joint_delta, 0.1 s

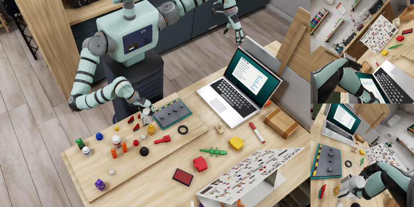R joints 40 52 -15 121 99 -104 44, 450 -190 205, 2 1 -100, 75 66 3, 29, tips 13 19 104, 19 60 105, 4 60 105. L joints 96 98 -60 112 124 -97 69, 437 339 405, 0 0 -100, -100 0 0, 81, tips 13 10 103, 18 -89 104, 3 -90 105. Torso joints 316. Base. Camera 1097 -550 1254, -51 32 -80, 56 83 -2

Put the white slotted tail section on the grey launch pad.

R546420430493470497492485t503522494i499484496m500494498 L499501500501500502499500 B500500500
